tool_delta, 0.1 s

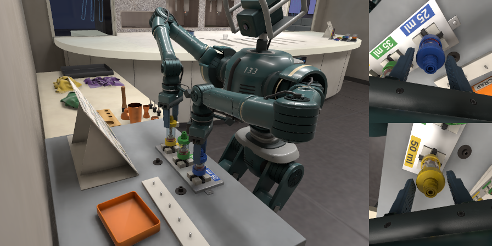R -41 412 940, 0 100 0, -45 0 -89, 54. L 63 446 747, 0 100 0, -34 0 -94, 54. Base. Camera 548, 1 41 91, 100 -3 0

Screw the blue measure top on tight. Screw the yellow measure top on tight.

R498501501500499468500 L500500500500500469500 B500500500
